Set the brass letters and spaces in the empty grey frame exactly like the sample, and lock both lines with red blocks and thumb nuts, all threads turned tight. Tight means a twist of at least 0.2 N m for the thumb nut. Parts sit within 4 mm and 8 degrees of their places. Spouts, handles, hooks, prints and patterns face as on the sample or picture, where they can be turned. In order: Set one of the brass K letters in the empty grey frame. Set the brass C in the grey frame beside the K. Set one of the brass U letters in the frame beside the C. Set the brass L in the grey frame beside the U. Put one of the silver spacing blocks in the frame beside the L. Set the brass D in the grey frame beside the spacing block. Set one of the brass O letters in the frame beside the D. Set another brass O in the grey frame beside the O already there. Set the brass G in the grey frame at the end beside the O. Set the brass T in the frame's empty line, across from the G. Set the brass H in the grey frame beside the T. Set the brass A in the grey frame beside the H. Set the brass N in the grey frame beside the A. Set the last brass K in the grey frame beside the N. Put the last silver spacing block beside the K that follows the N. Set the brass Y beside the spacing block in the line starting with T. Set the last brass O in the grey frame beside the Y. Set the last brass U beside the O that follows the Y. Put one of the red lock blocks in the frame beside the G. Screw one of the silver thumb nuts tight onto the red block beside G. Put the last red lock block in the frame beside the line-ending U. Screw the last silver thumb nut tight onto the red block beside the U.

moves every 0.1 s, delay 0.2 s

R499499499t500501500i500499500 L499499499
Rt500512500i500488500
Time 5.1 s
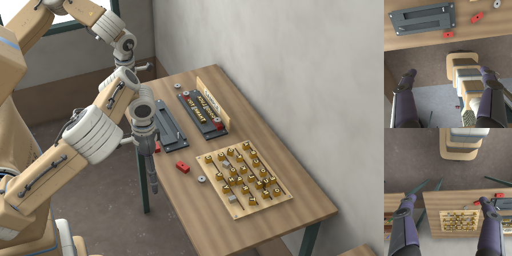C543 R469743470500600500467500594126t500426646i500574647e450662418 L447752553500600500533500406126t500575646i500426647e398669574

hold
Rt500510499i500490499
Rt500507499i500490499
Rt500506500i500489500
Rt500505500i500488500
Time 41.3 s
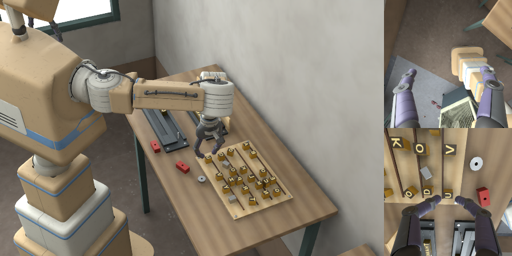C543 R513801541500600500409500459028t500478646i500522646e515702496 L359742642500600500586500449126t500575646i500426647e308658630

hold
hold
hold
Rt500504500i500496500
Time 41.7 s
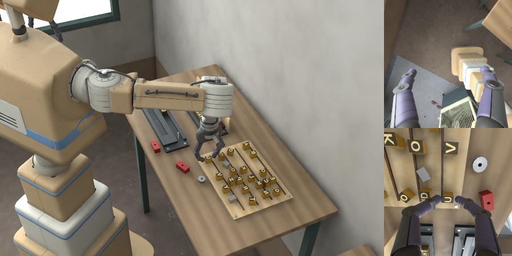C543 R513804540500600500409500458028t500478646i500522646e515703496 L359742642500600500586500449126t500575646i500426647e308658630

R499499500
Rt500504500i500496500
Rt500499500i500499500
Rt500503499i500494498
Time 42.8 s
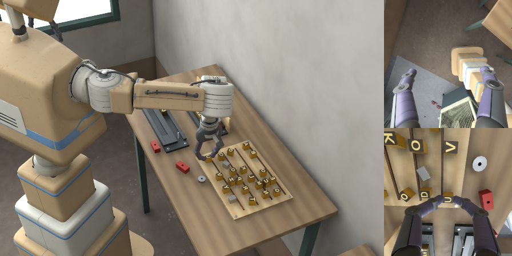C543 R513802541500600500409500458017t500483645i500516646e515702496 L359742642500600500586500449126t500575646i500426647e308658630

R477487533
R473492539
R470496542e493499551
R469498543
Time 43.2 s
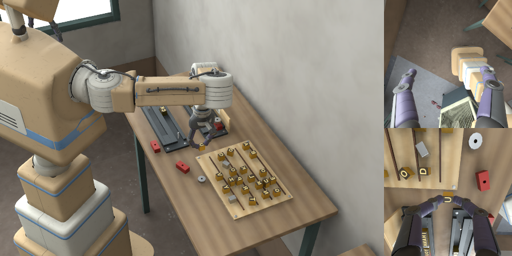C543 R504797554500600500409500458017t500483645i500516646e514701508 L359742642500600500586500449126t500575646i500426647e308658630

R470498542
R470498541
R470498542
R470498543
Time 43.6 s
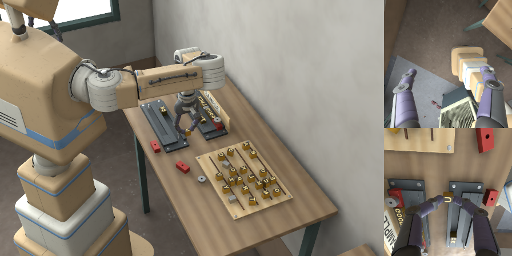C543 R491797572500600500409500458017t500483645i500516646e508702528 L359742642500600500586500449126t500575646i500426647e308658630

R471499542
R473500539
R477502532
R483503524
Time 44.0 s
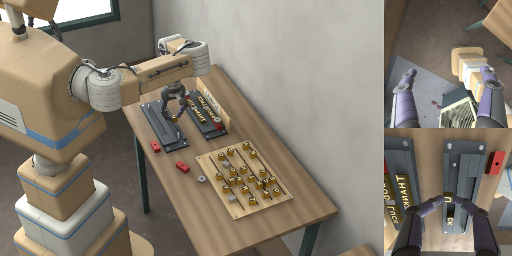C543 R479797590500600500409500458017t500483645i500516646e497704546 L359742642500600500586500449126t500575646i500426647e307658630

R488504517
R494504509
R497503503
hold
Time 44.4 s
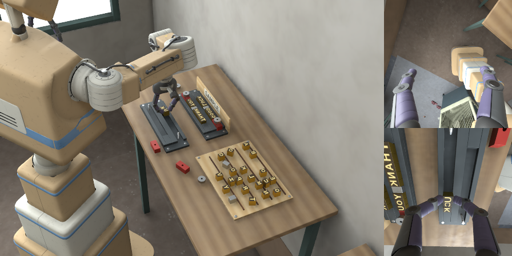C543 R473799599500600500409500458017t500483645i500516646e489706553 L359742642500600500586500449126t500575646i500426647e307658630

hold
hold
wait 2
R501498497
hold
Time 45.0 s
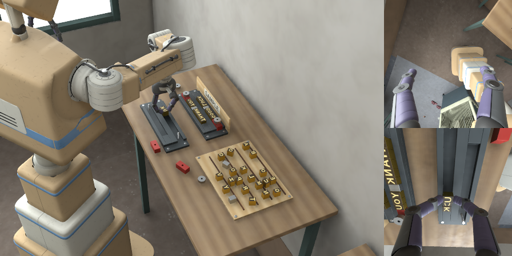C543 R473800599500600500409500458017t500483645i500516646e489706554 L359742642500600500586500449126t500575646i500426647e307658630

R501499498
hold
hold
R499500499500501500500
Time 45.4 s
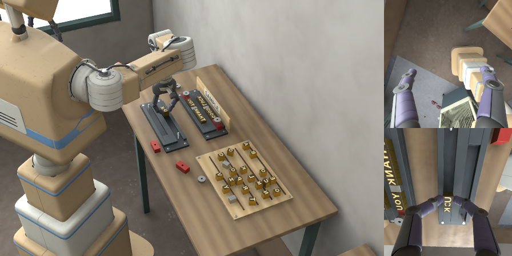C543 R473800599500600500409500458017t500483645i500516646e489706553 L359742642500600500586500449126t500575646i500426647e307658630

R499501500
R499503500500501500500
R499503500
R500502499
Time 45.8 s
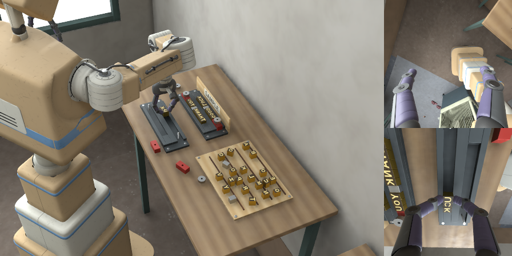C543 R473801599500600500409500460017t500483645i500516646e488707554 L359742642500600500586500449126t500575646i500426647e307658630

hold
hold
hold
R499500500
R499503501
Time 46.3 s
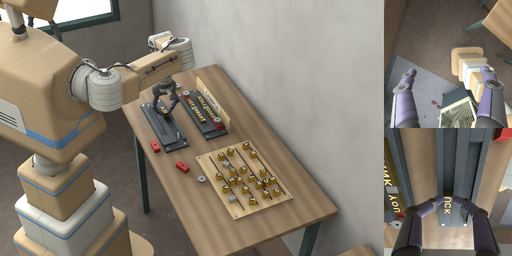C543 R473802599500600500408500460017t500483645i500516646e488707554 L359742642500600500586500449126t500575646i500426647e307658630

R499503500
R499502499
hold
hold
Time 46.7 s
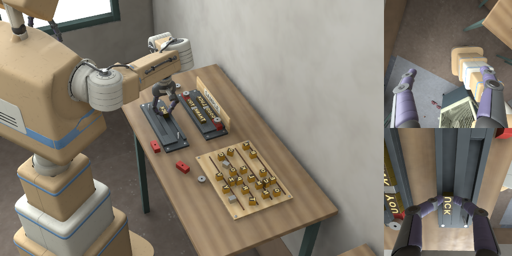C543 R472804600500600500408500460016t500483645i500516646e487709555 L359742642500600500586500449126t500575646i500426647e307658630

Rt500510496i500486494
Rt500503499i500495499
Rt500499500i500501500
Rt500497500i500503500
Rt500497500i500503500
hold
Ri500502500
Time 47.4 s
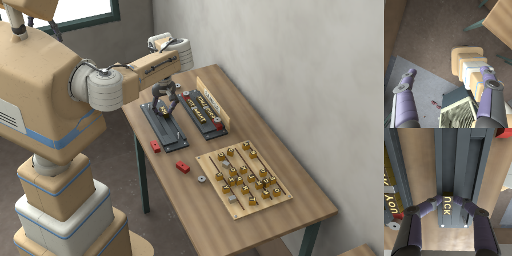C543 R472804600500600500408500460022t500480645i500519646e487709555 L359742642500600500586500449126t500575646i500426647e307658630

hold
Rt500499500
R500498498
R501496498
R503490496
R506486491t500499500i500501500e508488496
R515486481
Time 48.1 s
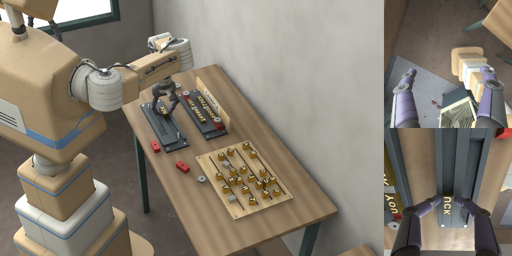C543 R473803600500600500408500460025t500479645i500520646e488707554 L359742642500600500586500449126t500575646i500426647e307658630

R525489471
R532492464i500501501
R537495459
R537497458
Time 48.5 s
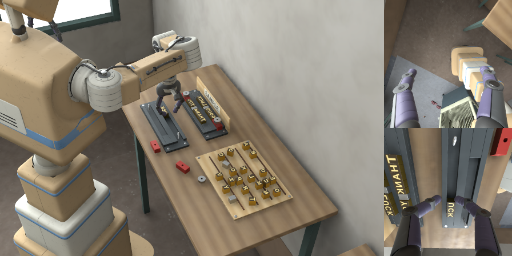C543 R481798591500600500408500460027t500478645i500521646e499703544 L359742642500600500586500449126t500575646i500426647e307658630

R537499458t500500501
R536499459
R537499458
R536499459
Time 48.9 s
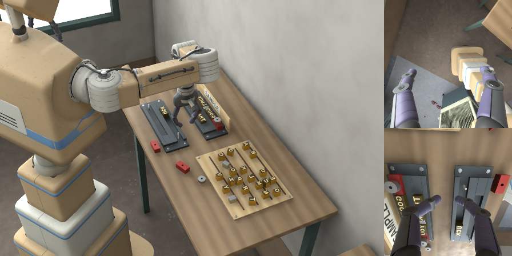C543 R497797574500600500408500460028t500478646i500522647e510701525 L359742642500600500586500449126t500575646i500426647e307659630

R537499458
R537498458e506494463
R536498459
R536499459
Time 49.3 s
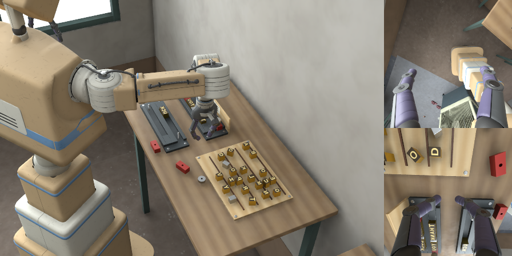C543 R514797556500600500408500460028t500478646i500522647e514700507 L359742642500600500586500449126t500575646i500426647e307659630

R536499460
R537499459
R536499460
R534499461
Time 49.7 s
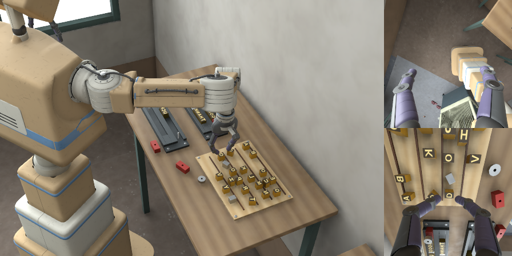C543 R530797539499600500408500460028t500478646i500522647e515700494 L359742642500600500586500449126t500575646i500426647e307659630

R530500465
R524502471
R518503478
R512502487
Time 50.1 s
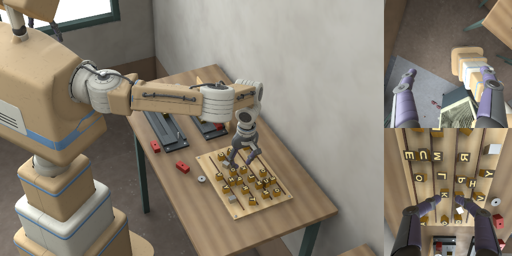C543 R545798523499600500408500460028t500478646i500522647e514701488 L359742642500600500586500449126t500575646i500426647e307659630

R506501494
R501500497
hold
hold
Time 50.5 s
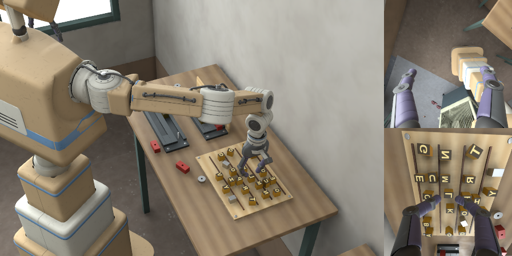C543 R550800518500600500408500460028t500478646i500522647e514702488 L359742642500600500586500449126t500575646i500426647e307659630

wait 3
R498498500
R497498501
hold
hold
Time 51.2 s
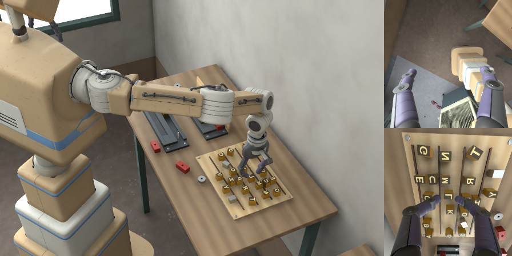C543 R550800518500600500408500460028t500478646i500522647e514702488 L359742642500600500586500449126t500575646i500426647e307659630

hold
R499503500t500501500i500498500
R499507500500499500500
R499506500
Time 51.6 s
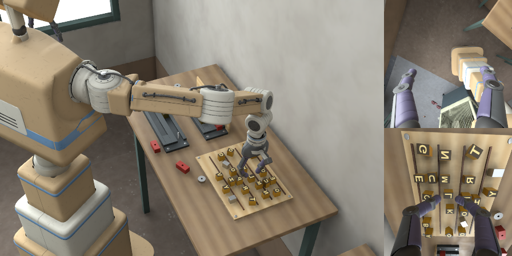C543 R549801519500600500408500460027t500478646i500522647e514702488 L359742642500600500586500449126t500575646i500426647e307659630

R499504500
R500502500
R501500500
R501499500
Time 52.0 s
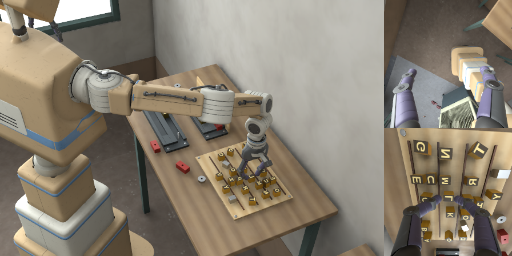C543 R550803519500600500409500459025t500479646i500520647e514703490 L359742642500600500586500449126t500575646i500426647e307659630

R501499501
R500498501
R499497500
R498496499
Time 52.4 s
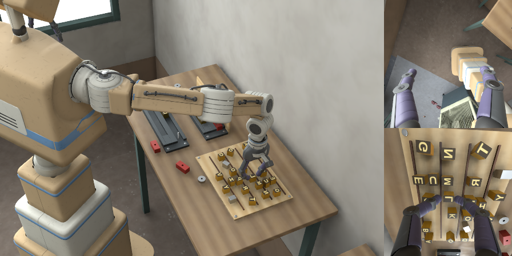C543 R551804519500600500409500459025t500479646i500520647e514703491 L359742642500600500586500449126t500575646i500426647e307659630

R497496499
R497497499
R497498499
hold
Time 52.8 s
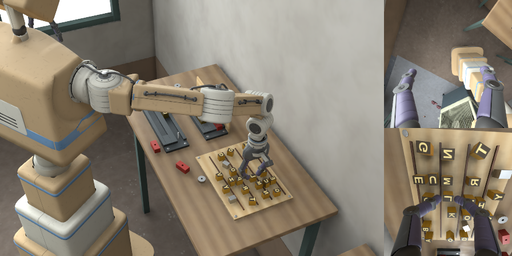C543 R550803519500600500409500459025t500479646i500520647e514703490 L359742642500600500586500449126t500575646i500426647e307659630

hold
hold
R499500500t500499500i500502500
R499501500500501500500
R499501500
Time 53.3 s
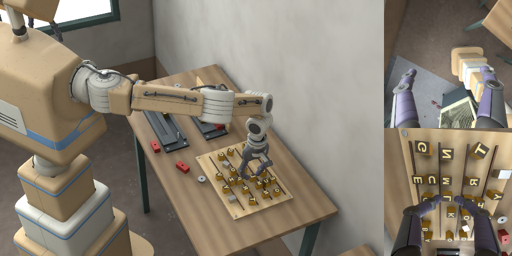C543 R550803519500600500409500459025t500479646i500520647e514703490 L359742642500600500586500449126t500575646i500426647e307659630

R498501500
R498500499
hold
hold
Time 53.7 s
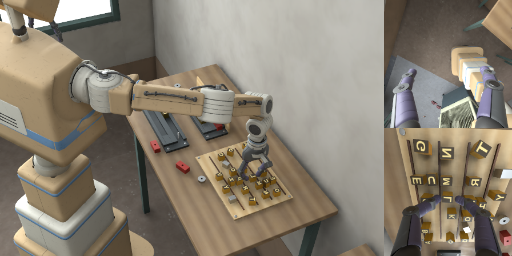C543 R550804519500600500408500460027t500478646i500522647e514704490 L359742642500600500586500449126t500575646i500426647e307659630

hold
Rt500502499i500497499
Rt500507498i500491497
Rt500512496i500484494
Rt500514495i500481492
Ri500483493
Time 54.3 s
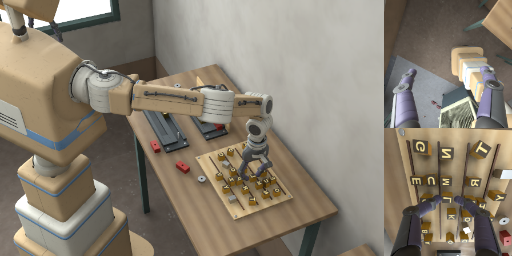C543 R550804519500600500408500460019t500482645i500517645e514704490 L359742642500600500586500449126t500575646i500426647e307659630

Ri500482493
R499492500
R499483500
R493479505t500512495
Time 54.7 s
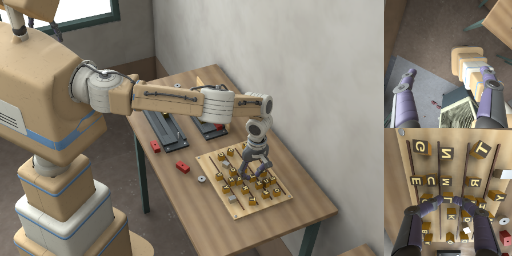C543 R550804519500600500408500460017t500483645i500516645e514703490 L359742642500600500586500449126t500575646i500426647e307659630

R483479515e500489498
R473484526e500489504
R465490535
R461495539
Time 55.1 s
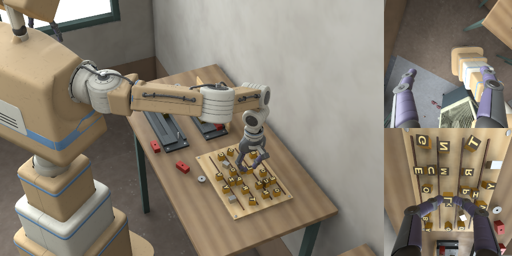C543 R544796525500600500408500460017t500483645i500516645e514699488 L359742642500600500586500449126t500575646i500426647e307659630

R460497539
R460498539
R460498540
R461498539
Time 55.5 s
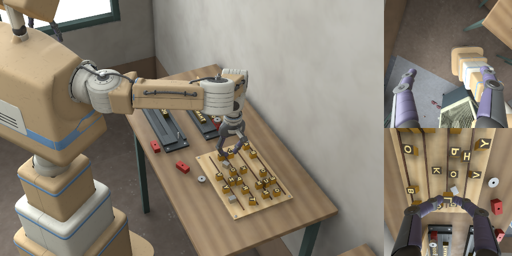C543 R527795542500600500408500460017t500483645i500516645e515699497 L359742642500600500586500449126t500575646i500426647e308659630

R461498538
R460498539
R461498539e492499543
R460498540
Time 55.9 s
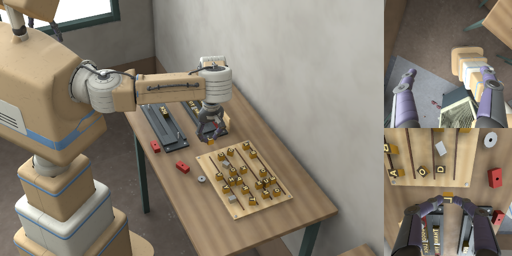C543 R511795558500600500408500460017t500483645i500516645e514700511 L359742642500600500586500449126t500575646i500426647e308659630

R461498538500499500500
R461499538
R462499538
R463500537
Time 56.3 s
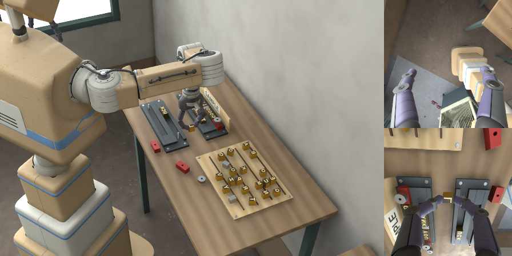C543 R494795576500600499409500459017t500483645i500516645e507700531 L359742642500600500586500449126t500575646i500426647e307659630

R465502535
R470505529
R476506523
R484506516
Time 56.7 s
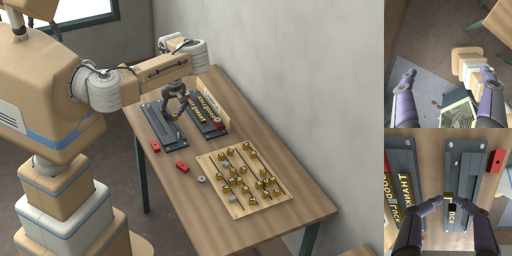C543 R479797590500600499409500459017t500483645i500516645e497703546 L359742642500600500586500449126t500575646i500426647e307659630

R491506508
R497504502
hold
hold
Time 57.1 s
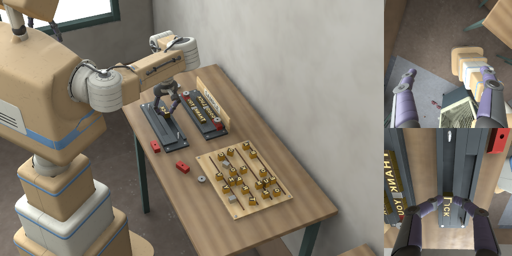C543 R474800595500600499409500459017t500483645i500516645e492705551 L359742642500600500586500449126t500575646i500426647e307659630

R500498498
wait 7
R501499497
hold
hold
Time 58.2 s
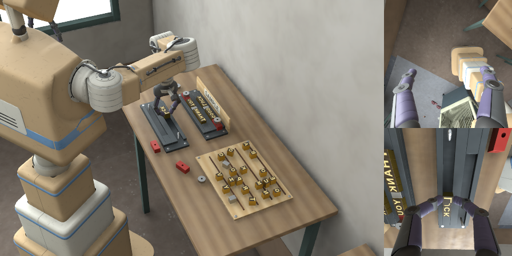C543 R474800595500600500409500459017t500483645i500516645e492705551 L359742642500600500586500449126t500575646i500426647e307659630

hold
R499500500500499500500
R499502500
R499504500
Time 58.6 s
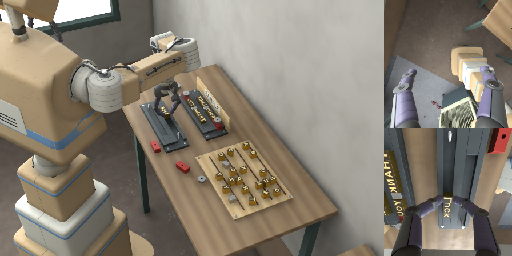C543 R474800595500600500409500458017t500483645i500516645e492706551 L359742642500600500586500449126t500575646i500426647e307659630

R499504500
hold
hold
hold
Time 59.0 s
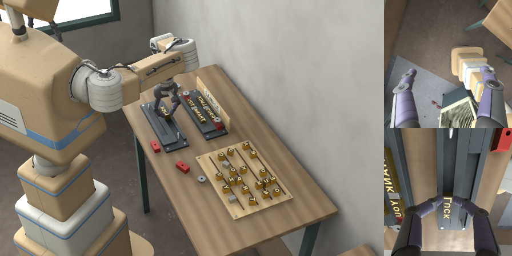C543 R474802595500600499409500458017t500483645i500516645e491707551 L359742642500600500586500449126t500575646i500426647e307659630

R499501499
R499503500
R499503500
R499502499
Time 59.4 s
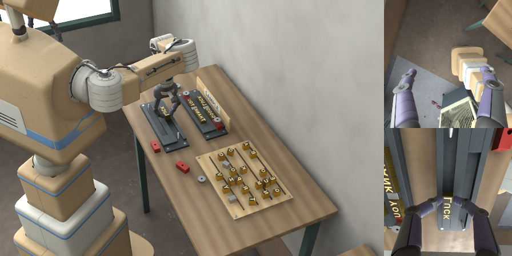C543 R474803596500600500409500458017t500483645i500516645e491707552 L359742642500600500586500449126t500575646i500426647e307659630

hold
hold
Rt500509497i500487496
Rt500503499i500496499
Rt500499500i500501500
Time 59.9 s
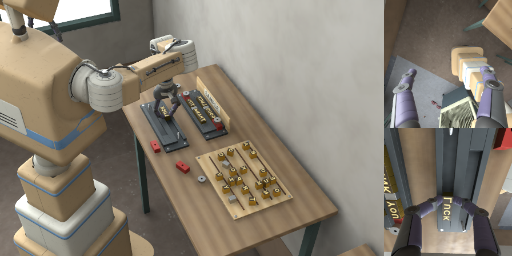C543 R474804596500600500409500458017t500483645i500516645e491708552 L359742642500600500586500449126t500575646i500426647e307659630

Rt500498500i500502500
R500499499
Rt500499500
hold
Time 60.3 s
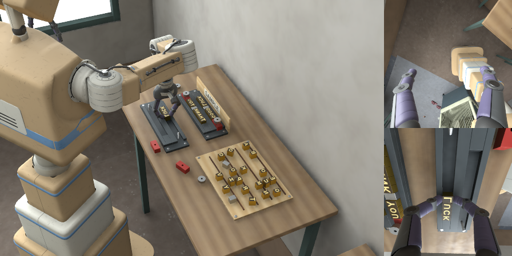C543 R474804596500600500409500458021t500481645i500518646e490708552 L359742642500600500586500449126t500575646i500426647e307659630

R500498499
R500496499
R500489498
R500480498
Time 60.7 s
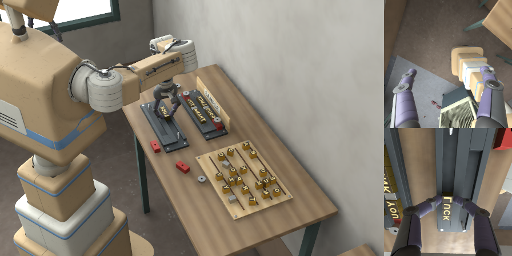C543 R474804596500600500409500458022t500480645i500518646e490708552 L359742642500600500586500449126t500575646i500426647e307659630

R500468499t500499500i500501500e503478498
R500460499i500502500e501466500
R499462499t500498501i500503501e500468500 Le503501501
R499470498e500474499
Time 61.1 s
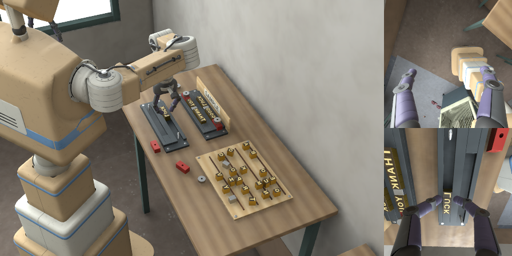C543 R474793596500600500409500458023t500480645i500519646e492698551 L359742642500600500586500449126t500575646i500426647e307658630

R500479498e498483500
R500487499e498489501
R500494499i500501500e497495502
hold
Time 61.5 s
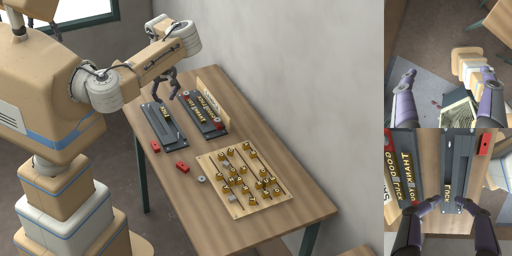C543 R474782596500600500409500458027t500478646i500521647e492690550 L359742642500600500586500449126t500575646i500426647e307658630

hold
hold
B501500499
B505499491
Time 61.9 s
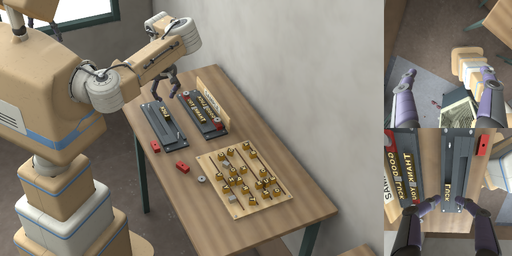C543 R474782596500600500409500458027t500478646i500522647e492689550 L359742642500600500586500449126t500575646i500426647e307659630

B512496475
B520493459
B528491445
B532489436
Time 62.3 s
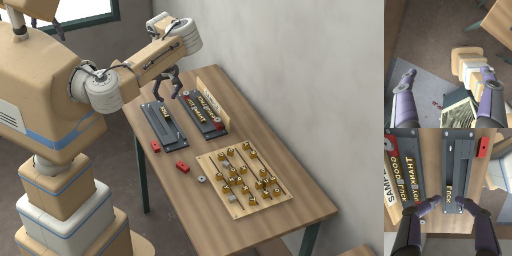C543 R479781593500600500407500463028t500478646i500522647e497689546 L366742645500600500583500445126t500575646i500426647e319659638

B533488433
B531489437
B528490444
B522493457
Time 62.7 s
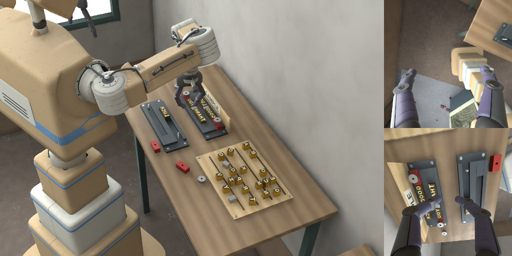C543 R502782582500600500402500481028t500478646i500522647e510689532 L401742655500600500571500430126t500575646i500426647e351659656

B514496472
hold
hold
hold
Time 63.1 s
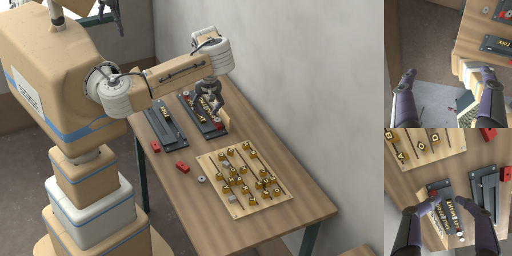C543 R513782574499600500400499492028t500478646i500522647e514689524 L421742657499600500563500422126t500575646i500426647e368659662

hold
hold
hold
hold
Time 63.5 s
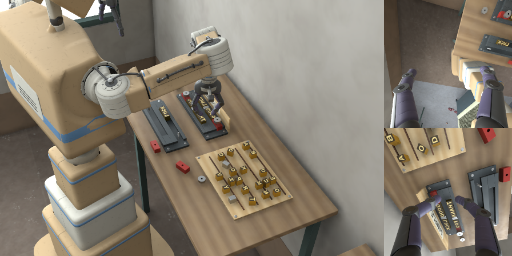C543 R512782574500600500400500492028t500478646i500522647e514689525 L420742657500600500563500423126t500575646i500426647e368659662

hold
R501501491500499500500
R503505482500498500500
R506507471500497500500
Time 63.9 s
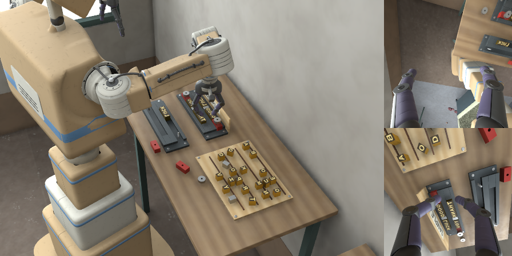C543 R513782574500600500400500491028t500478646i500522647e515689524 L420742657500600500563500423126t500575646i500426647e368659662

R508508464500495500500
R509508457500494500500
R509508453500494500500
R510508451500494500500
